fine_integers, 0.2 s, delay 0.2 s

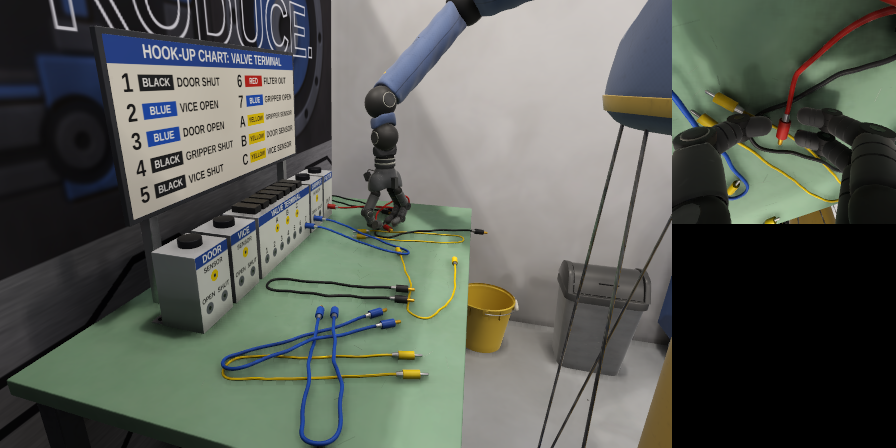R 486 -567 866, -4 4 -100, -84 -55 1, 28, tips 0 -26 159, 15 24 160, -15 24 160. Base. Camera 673 596 1287, -3 -94 -33, -100 3 0
48630,-56689,86623,-27442,14871,844,2780,0,-2600,15868,1517,2449,16041,-1517,2410,15991,0,0,0

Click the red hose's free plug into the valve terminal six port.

48584,-56666,85807,-27423,14871,821,2752,0,-2590,15868,1517,2439,16049,-1517,2383,15978,0,-2,2
